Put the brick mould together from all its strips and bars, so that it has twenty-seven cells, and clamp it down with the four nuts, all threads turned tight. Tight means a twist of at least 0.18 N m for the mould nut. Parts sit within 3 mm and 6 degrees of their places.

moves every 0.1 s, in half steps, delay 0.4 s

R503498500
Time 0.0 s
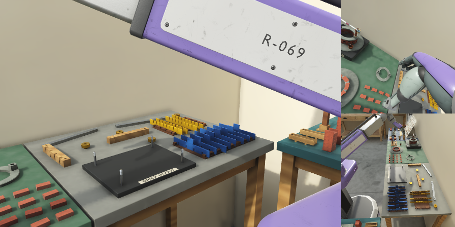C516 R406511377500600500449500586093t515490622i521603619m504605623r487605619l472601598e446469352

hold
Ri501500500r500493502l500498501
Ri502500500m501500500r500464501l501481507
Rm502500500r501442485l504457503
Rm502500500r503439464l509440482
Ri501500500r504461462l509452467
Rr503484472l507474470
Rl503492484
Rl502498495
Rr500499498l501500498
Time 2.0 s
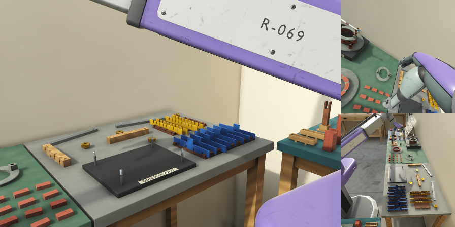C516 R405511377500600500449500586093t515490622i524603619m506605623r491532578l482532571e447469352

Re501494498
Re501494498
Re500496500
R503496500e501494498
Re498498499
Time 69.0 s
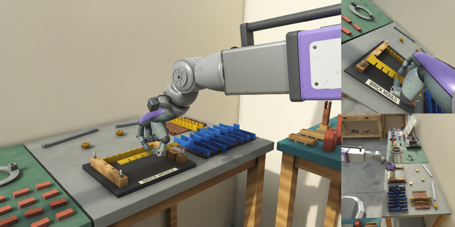C516 R487571414497600496434500576000t517533605i519561605m507532573r492529566l483531558e528517380

R501518498497504498500
R501522498497504498500
R503520500
R503516500498502499500
R502512501t499502498i501495497
R502506501t500501499i500498499r500500499
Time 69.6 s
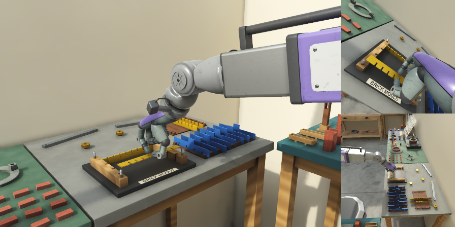C516 R487573414497600495436502576000t517533605i519561605m507532573r492529566l483531558e527518380

Rt500499500i500501500r500500501l499500500
Rr499500500l499500500
Rt500498500i500501500r500500499l501500500
Ri500502501r500500499l501500500
Rt500497500i499504501
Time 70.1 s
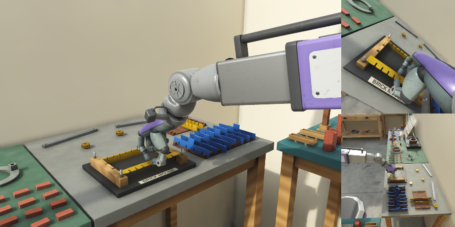C516 R487578414498600494437504577000t517533605i519561605m507532573r492529566l483531558e526522381

Rt500494500i499507501m500501505r500500503l500500502
Rt500494499i499507500m499502508l500499506
Rm499503509r499499506l500500505
Rm499502508r499500506l500501508
Rm500501503l500501507
Rm500501503r500501503l500501506
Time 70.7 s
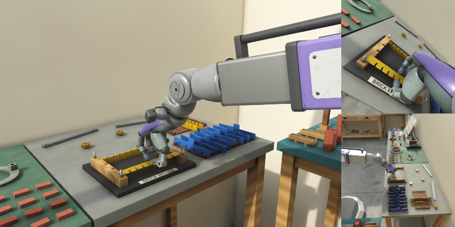C516 R487578414498600494437504577005t517529605i518565606m507533574r492529566l483531558e526522381

Rm500501503r500501502
Rr500501502
Rr500501501l500501502
Rr500501501
hold
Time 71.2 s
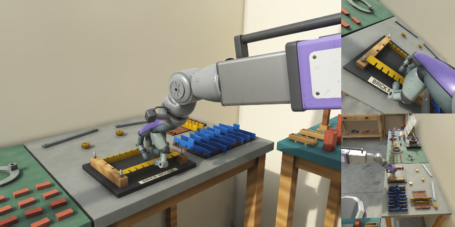C516 R487578414498600494437504577013t517525604i518570605m506536585r492530576l482531569e526522381

R503496500
R503482500
R503468500
R503456500
R503452500
R501458498
R501466498
R503478500
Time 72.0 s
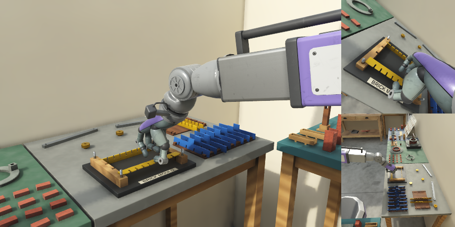C516 R487575414498600494437504577013t517525604i518570605m506536587r492531578l482532570e526519381

hold
R502496501
hold
hold
hold
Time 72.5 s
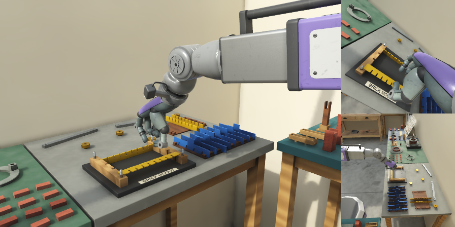C516 R487565414498600494437504577013t517525604i518570605m506536587r492531578l482532570e526511380

Rt500500501i499501502m500501501
Rt501495507i499509509m499506511
R503498500t502484515i500520514m498520527
Rt500473516i503527511m499549534
Rt498473510i506523504m501559524
Rt497481504i506513500m502543510
Rt498490500i504506499m502525500
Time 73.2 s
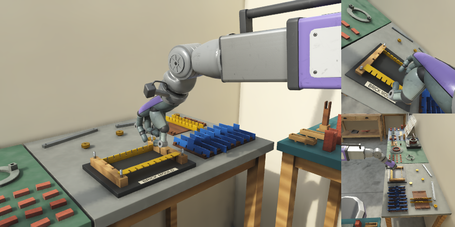C516 R487565414498600494437504577016t518524606i517573609m506537589r492531578l482532570e526511381

Rt499496500i502502500
Rt499498500
Rm500502500 B496498500
B485494500
B471487500
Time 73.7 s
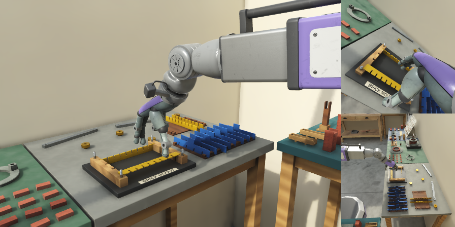C516 R487565414498600494437504577093t516492622i523603619m506600623r492531578l482532570e526511381

B459482500
B454480500
B456482500
B466486500
B481492500
